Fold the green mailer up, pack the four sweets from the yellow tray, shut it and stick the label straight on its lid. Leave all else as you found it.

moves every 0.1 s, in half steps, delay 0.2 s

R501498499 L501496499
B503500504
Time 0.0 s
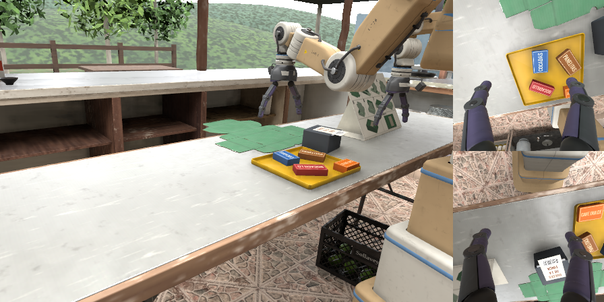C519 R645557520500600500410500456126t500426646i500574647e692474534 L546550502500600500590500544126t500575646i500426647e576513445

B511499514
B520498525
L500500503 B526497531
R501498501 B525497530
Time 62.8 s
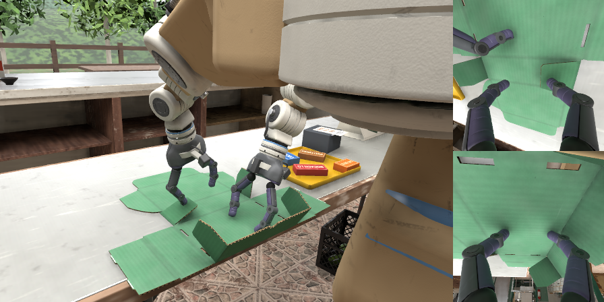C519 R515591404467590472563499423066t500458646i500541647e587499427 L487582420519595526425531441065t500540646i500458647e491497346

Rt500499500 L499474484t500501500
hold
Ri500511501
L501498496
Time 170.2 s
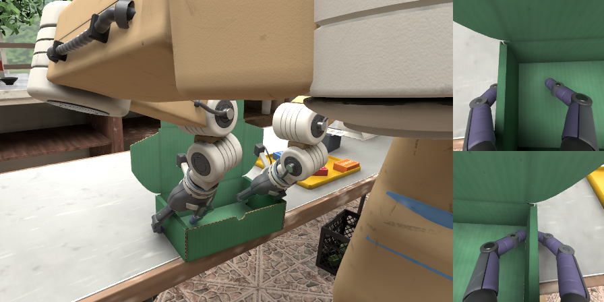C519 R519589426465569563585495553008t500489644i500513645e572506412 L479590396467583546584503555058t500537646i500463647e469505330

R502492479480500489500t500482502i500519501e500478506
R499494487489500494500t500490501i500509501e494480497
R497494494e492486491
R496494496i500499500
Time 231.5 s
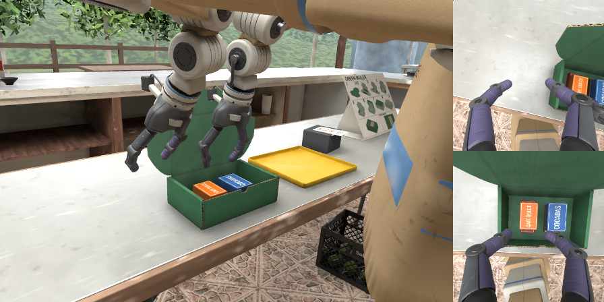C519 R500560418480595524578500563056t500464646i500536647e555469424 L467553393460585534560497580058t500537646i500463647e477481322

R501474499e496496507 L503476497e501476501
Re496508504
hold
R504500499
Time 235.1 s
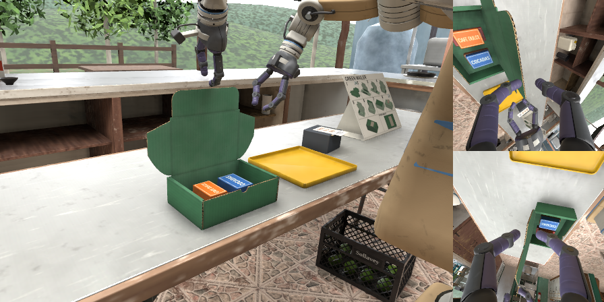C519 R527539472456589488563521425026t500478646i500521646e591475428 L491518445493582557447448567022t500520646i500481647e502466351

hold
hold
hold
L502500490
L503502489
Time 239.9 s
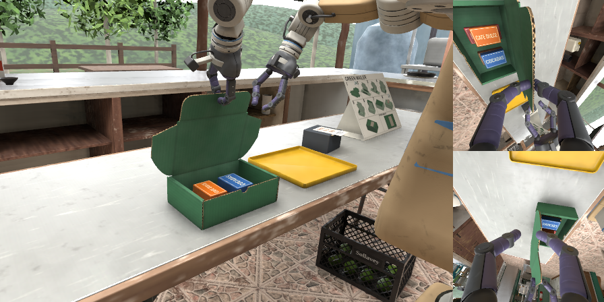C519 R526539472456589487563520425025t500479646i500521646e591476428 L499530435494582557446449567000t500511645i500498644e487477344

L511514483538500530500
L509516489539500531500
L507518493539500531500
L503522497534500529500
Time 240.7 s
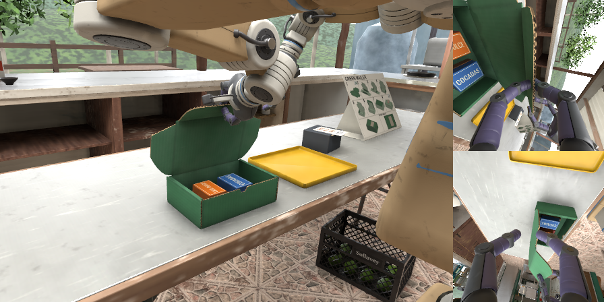C519 R527539472456589487563520425025t500479646i500521646e591476428 L501536432469538587474408531000t500511645i500499643e477489336

L489532508510500510500
L489526508508500509500i500537470
L487522510508502509500
L486520511506502506500i500539468
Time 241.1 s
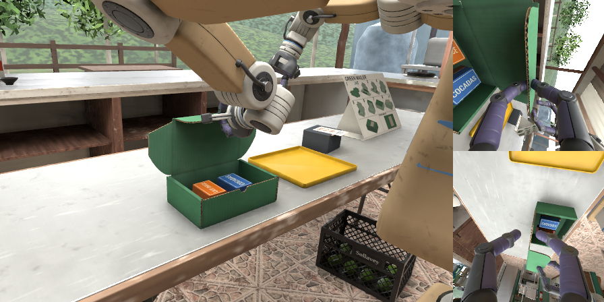C519 R527539472456589487563520425025t500479646i500521646e591476428 L500542434466528590481404523000t500510644i500497645e481486340

L486518511504500504500
L490514507
L496504499497500500500t500474485i500540466
L509492483493500496500
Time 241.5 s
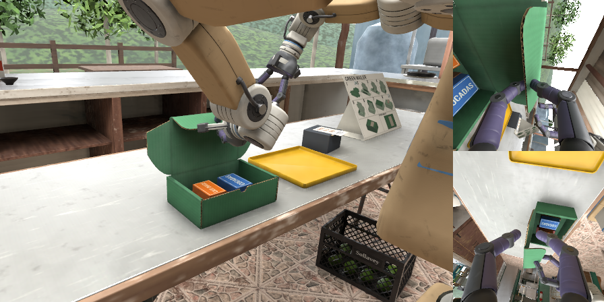C519 R527539472456589487563520425025t500479646i500521646e591476428 L498546436465522591485403518000t500509643i500496646e486486344

L519480470490500493500
L521470470489500491500
R504496493500502500500 L517464478487500490500
R504496493 L511464486486502489500
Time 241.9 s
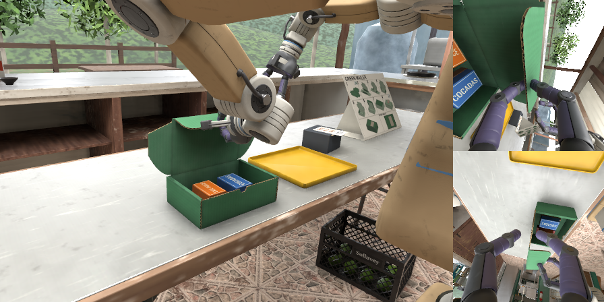C519 R527539472456589487563520425025t500479646i500521646e591476428 L501544432466527590482404522000t500509643i500497646e484486342

L507466490487502490500
L503476494493500493500
L501488496497500497500
L501494499
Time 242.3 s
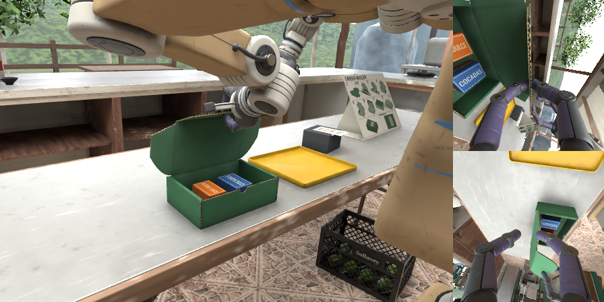C519 R526539472456589487562520424025t500479646i500521646e591476428 L502538430469538587475408531000t500510644i500498645e477491335

hold
Lt500479488i500531477
Lt500492497i500512494
Lt500501500i500499500
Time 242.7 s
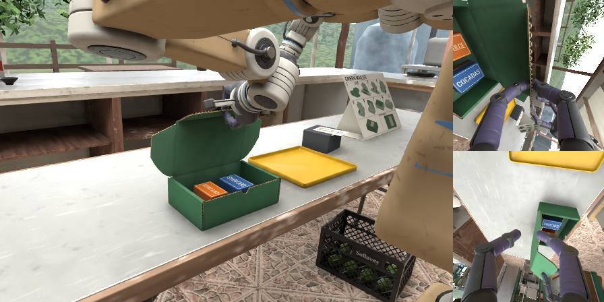C519 R526539472456589488562520424025t500479646i500521646e591476428 L502537430469539587474409532000t500510644i500498645e476492334

Lt500503500i500497500
Lt500504500i500496500
Lt500512500i500483500
Lt500514500i500484501
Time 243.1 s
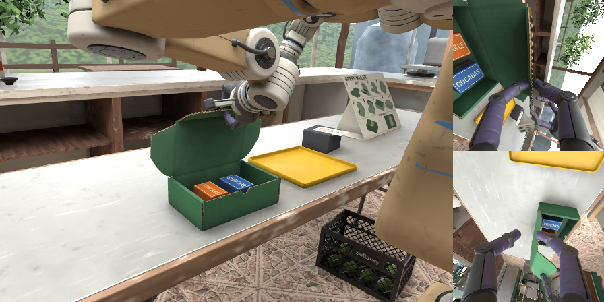C519 R526539472456589488562520424025t500479646i500521646e591476428 L502537430469539587474409532001t500513645i500495645e476492334

Lt500511500i500488501
L503496494t500503501i500495501
L511488483t500496501
L520478472t500494501
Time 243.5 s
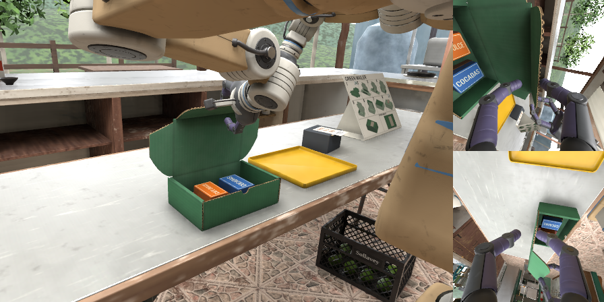C519 R526539472456589488562520424025t500479646i500521646e591476428 L503537430469539587474409532031t500528645i500480646e476492334

L519472465497502497500t500495500
L502474465492504494500
L455490477482506487500
L410506488470510481500
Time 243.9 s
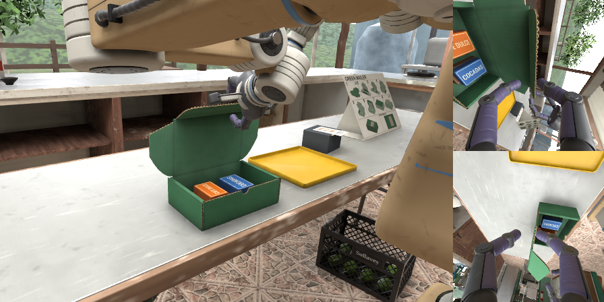C519 R527539472456589487562520424025t500479646i500521646e591476428 L505533425471540587474409533026t500522646i500479646e475496332

L390516491461512477500
L386518486454510470500
L394516478451508464500
L404512474451504461500
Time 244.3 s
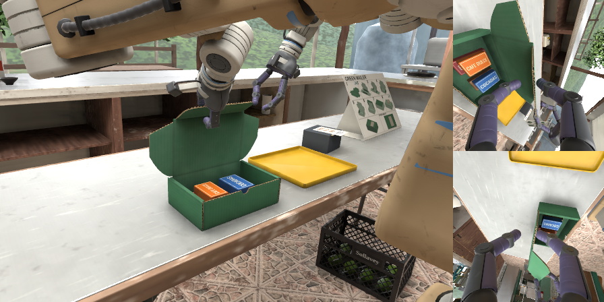C519 R526539472456589488562520424025t500479646i500521646e591476428 L488536422483562577465424554026t500522646i500479646e468495323

L431504475464502466500
L452498480473498470500
L459500481478496474500
L463504483479496476500
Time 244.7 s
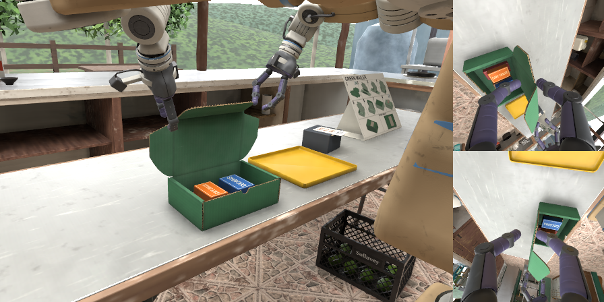C519 R526539472456589488562520424025t500479646i500521646e591476428 L469539417504584555451454574026t500522646i500479646e468486325

L472506483485494479500e576458580
L470492493494490486500e570470566
L475486491496490490500e536482534
L489492486496496493500e508494506
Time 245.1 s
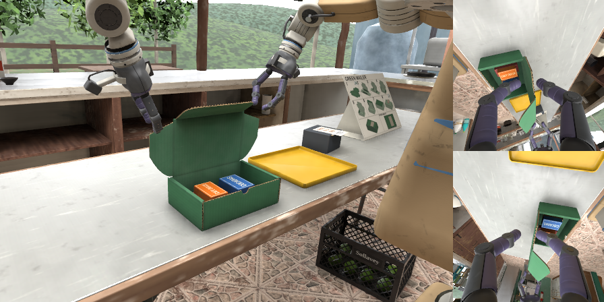C519 R526539472456589488562520424025t500479646i500521646e591476428 L463541415517588544444472578026t500522646i500479646e478477337

L500500483496498496500e499500499
Le500504500
hold
L506498494500500500500
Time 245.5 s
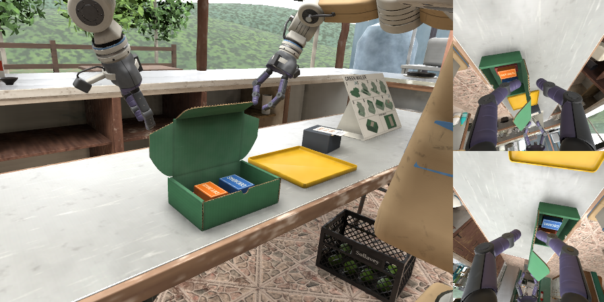C519 R526539472456589488562520424025t500479646i500521646e591476428 L459539414520588542439478576026t500522646i500479646e482474340

L507500493
hold
hold
hold
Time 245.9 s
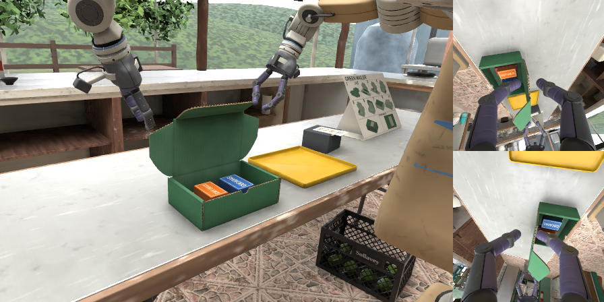C519 R526539472456589488562520424025t500479646i500521646e591476428 L459540414520588542439478576026t500522646i500479646e482474340

hold
R509502483506502506500e496504496 L507502493501502501500
R516514465506504506500e479514481 L511510494501504501500
R515532458e482520484 L514522500
R500542469 L517534509
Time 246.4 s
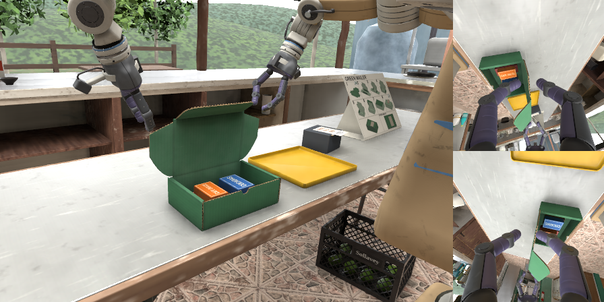C519 R526539471453588490561524424025t500479646i500521646e591476428 L459540414520588542440477577026t500522646i500479646e482474340

R489538486500498497500 L515536513
R489534489 L515534513
R492528489 L511526509
R492522489 L511522506
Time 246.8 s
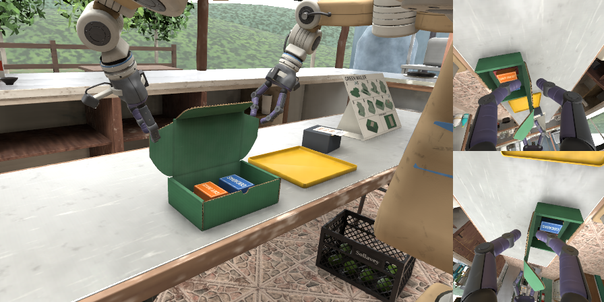C519 R525548467455589490561523424026t500479646i500521646e588480426 L461548417521588542441477577026t500522646i500479646e484479342

R497512491 L507510499
hold
L506498494
hold
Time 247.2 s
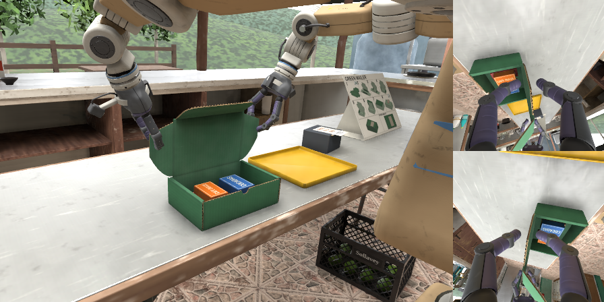C519 R523552466455589490561522424026t500479646i500521646e589483427 L462552419521588542441477577026t500522646i500479646e486482344

hold
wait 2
Rt500504500i500496500 Lt500495500i500504500
hold
Rt500504500i500496500 Lt500495500i500504500
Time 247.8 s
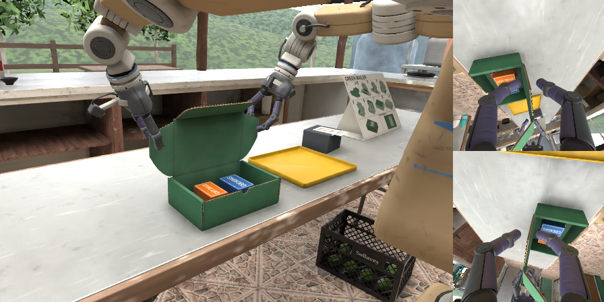C519 R523552466455588490561523424025t500479646i500521646e589483427 L462552419521588542441477577026t500522646i500479646e486483344

Rt500504500i500495500 Lt500495500i500504500
Rt500504500 Lt500495500i500504500
Rt500504500i500495500 Lt500495500i500504500
Rt500504500i500495500 Lt500495500i500504500
